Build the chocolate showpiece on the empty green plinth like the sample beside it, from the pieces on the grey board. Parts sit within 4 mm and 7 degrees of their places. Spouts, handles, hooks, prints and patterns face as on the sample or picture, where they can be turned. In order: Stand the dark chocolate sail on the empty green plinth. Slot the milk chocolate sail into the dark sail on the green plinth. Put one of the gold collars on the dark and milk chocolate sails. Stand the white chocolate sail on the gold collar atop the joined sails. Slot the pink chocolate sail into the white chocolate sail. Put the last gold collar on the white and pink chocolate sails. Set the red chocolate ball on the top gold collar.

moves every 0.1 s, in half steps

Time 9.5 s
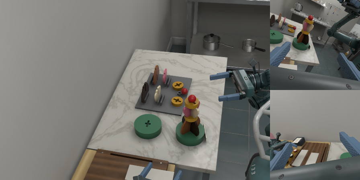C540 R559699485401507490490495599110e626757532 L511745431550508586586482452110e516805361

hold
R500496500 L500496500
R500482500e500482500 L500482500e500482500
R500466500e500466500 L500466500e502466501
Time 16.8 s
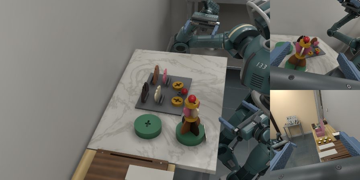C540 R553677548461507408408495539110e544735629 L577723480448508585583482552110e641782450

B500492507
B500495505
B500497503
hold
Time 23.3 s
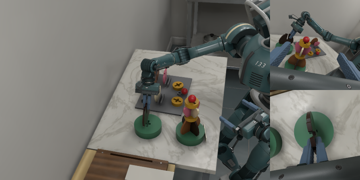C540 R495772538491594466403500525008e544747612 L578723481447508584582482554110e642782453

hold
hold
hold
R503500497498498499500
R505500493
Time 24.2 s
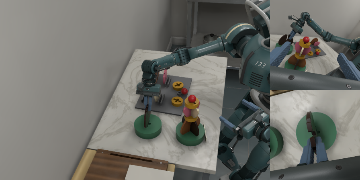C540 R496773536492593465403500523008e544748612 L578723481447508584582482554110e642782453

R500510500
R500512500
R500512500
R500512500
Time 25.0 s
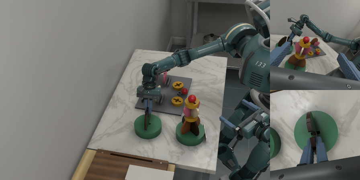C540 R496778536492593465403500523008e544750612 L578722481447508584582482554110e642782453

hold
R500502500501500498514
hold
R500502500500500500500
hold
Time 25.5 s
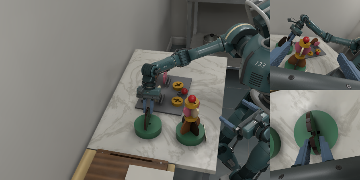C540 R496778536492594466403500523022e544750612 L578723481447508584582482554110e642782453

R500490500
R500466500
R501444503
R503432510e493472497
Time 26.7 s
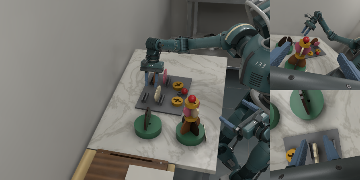C540 R502762571491594466403500525037e548747642 L578723481447508584582482554110e642782453

R517504608503502499500
R516502610
R518502611
R517504608501502498500
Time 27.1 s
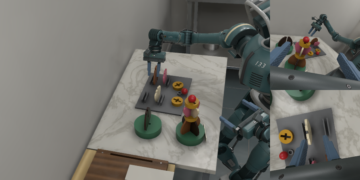C540 R505763594491594467403500526037e558747660 L578723481447508584582482554110e642782453

R517504608
R516502610503502499500
R515504607
R515508603502502501500
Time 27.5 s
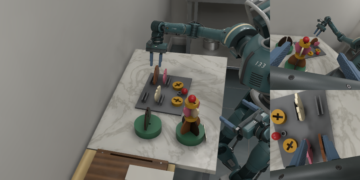C540 R509764616491594468404500527037e570743675 L578723481447508584582482554110e642782453

R514514589
R510522560
R504524527
R501514509
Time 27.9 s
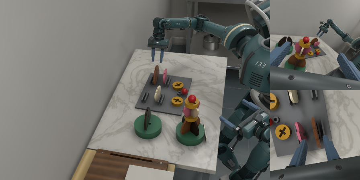C540 R511767630490594468404500528037e580738682 L578722481447508584582482554110e642782453

R499504502
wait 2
R500500500
R500502500
R499520502
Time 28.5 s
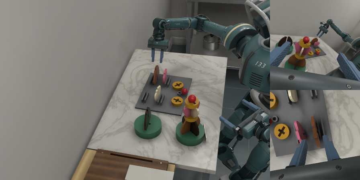C540 R511769630491594468404500528037e580738683 L578723481447508584582482554110e642782453

R497542503501498498487
R497558503
R497560501
R500548500
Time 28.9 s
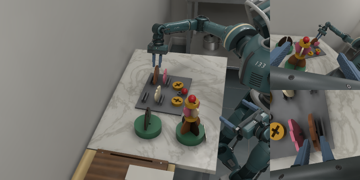C540 R511779631492594468404501527024e581739683 L578723481447508584582482554110e642782453

R500532500
R500514500
hold
R500500500
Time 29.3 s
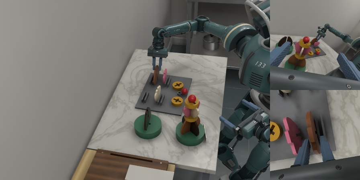C540 R511783631492594468404501527024e582739683 L578723481447508584582482554110e642782453

R500500500502500501485
hold
hold
hold
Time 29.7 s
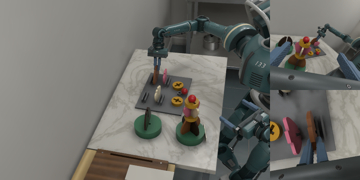C540 R511783631491595469404500527009e582739683 L578723481447508584582482554110e642782453

R500500500498500499497
hold
R500500500500500500500
hold
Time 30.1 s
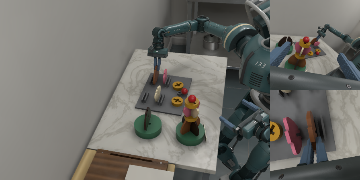C540 R511783631492595468404501527008e582739683 L578723481447508584582482554110e642782453

hold
R500480500
R501458498
R499438493500508500500
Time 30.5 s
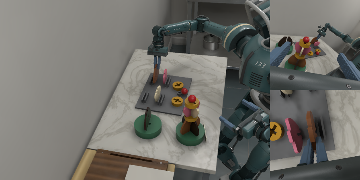C540 R511779631492595469404500527008e582739683 L578723481447508584582482554110e642782453

R498432482500516500500
R495434464500526500500
R492444443498532499500
R491456425498536499500
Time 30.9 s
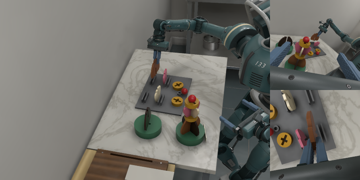C540 R510766624487595470410500543008e576740679 L578723481447508584582482554110e642782453

R489468418500538500500
R489478414500538500500
R490482412498538499500
R491484415498536499500
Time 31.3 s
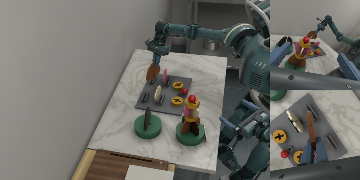C540 R507760606479595475424500565008e564744669 L578723481447508584582482554110e642782453

R491484415500536500500e447494438
R491484415500538500500e451482440
R491482415498538499500e453466440
R491484415498538499500e455458439
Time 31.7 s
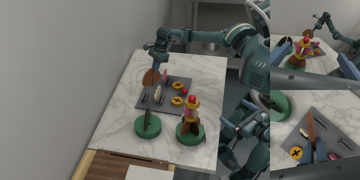C540 R506757588474595482444500583008e554741656 L578723481447508584582482554110e642782453

R491484415498538499500e458464432
R492482413500538500500e461462424
R492482413500536500500e465454419
R491482415500536500500e472454420
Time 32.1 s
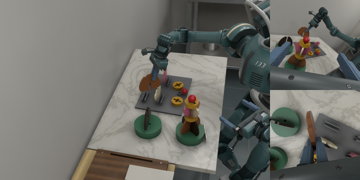C540 R504754573470595489465500594008e545732641 L578722481447508584582482554110e642782453

R491482415498536499500e477454418
R492482417498536499500e484452412
R493482415497538501500e489448408
R494484413499538502500e497450404
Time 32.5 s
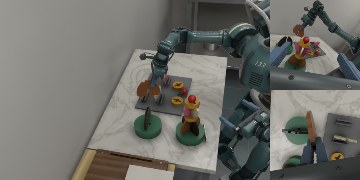C540 R502750553468595498494500600008e541722623 L578723481447508584582482554110e642782453

R491484415500536500500
R492486417500536500500
R492494422500532500500
R494506439500522500500
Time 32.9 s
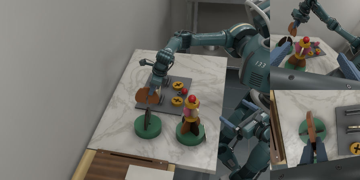C540 R500747536468595507520499598008e543716601 L578723481447508584582482554110e642782453

R496518462500512500500
R498516484
hold
R500500500
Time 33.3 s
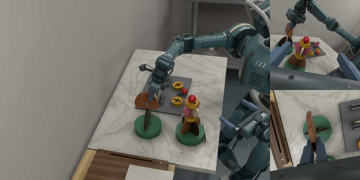C540 R499749531469595509525499597008e545716594 L578723481447508584582482554110e642782453

hold
hold
R499504502502498501500
R499508504502496501500
R499514504
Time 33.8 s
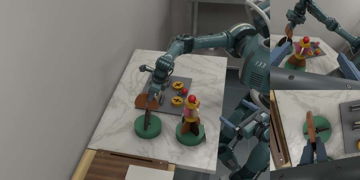C540 R499751531468594509523499597008e544716594 L578723481447508584582482554110e642782453

R499520502
R500530500
R500536500
R500542500502500501500
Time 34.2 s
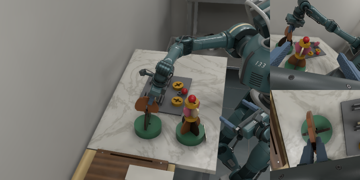C540 R499756531468594509523499597008e544720596 L578723481447508584582482554110e642782453

R500540500
R500534500
R500526500
R500514500
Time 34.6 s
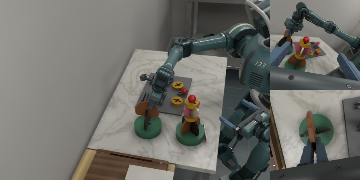C540 R499764531468594509523498597008e543723596 L578723481447508584582482554110e642782453

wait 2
R500500500
R500504500
R500508500
R500512500
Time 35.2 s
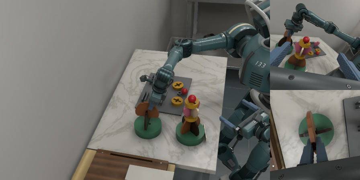C540 R499765531468594509523498597008e543724596 L578723481447508584582482554110e642782453

R500512500
R500512500
R500512500
R500512500
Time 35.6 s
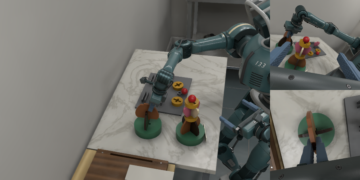C540 R499767531468594509523498597008e543725597 L578723481447508584582482554110e642782453

R500512500
R500512500
R500512500
R500512500
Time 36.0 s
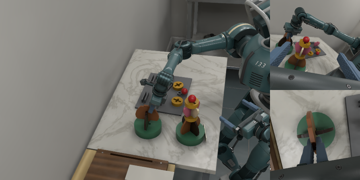C540 R499770531468594509523498597008e543727597 L578723481447508584582482554110e642782453

R499510502
R499510502
R500512500
R500514500
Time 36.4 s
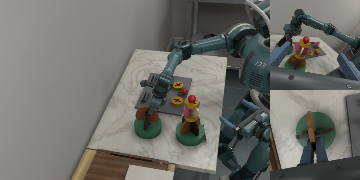C540 R499772531468594509523498597008e543728597 L578723481447508584582482554110e642782453

R500512500
R500510500
R500510500
R500512500
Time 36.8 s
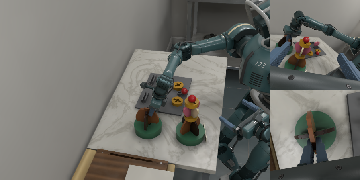C540 R499775531468594509523498597008e543729597 L578723481447508584582482554110e642782453

R500512500
R500512500
R500512500
R500508500
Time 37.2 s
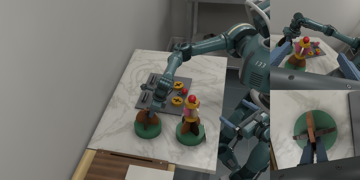C540 R499777531468594509523498597008e543730597 L578723481447508584582482554110e642782453

R500504500
hold
hold
R500504500500500500514
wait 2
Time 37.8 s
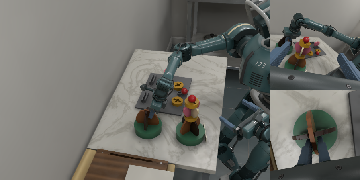C540 R499778531468594509523498597018e543731597 L578723481447508584582482554110e642782453

hold
R500494500
R500474500
R500452500
